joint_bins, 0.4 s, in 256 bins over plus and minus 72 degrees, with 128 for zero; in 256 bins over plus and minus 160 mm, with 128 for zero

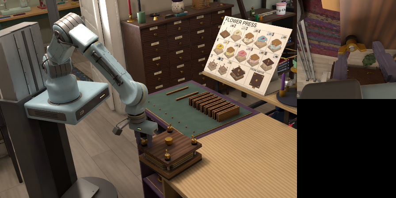R joints 39 52 23 91 -41 50 -94, 581 -234 97, 1 0 -100, 98 -19 1, 42. Torso joints 570. Base. Camera 1144 -1206 788, -42 80 -42, 90 42 -10

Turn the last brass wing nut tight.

128 128 128 128 128 128 128 147 128 128 128 128
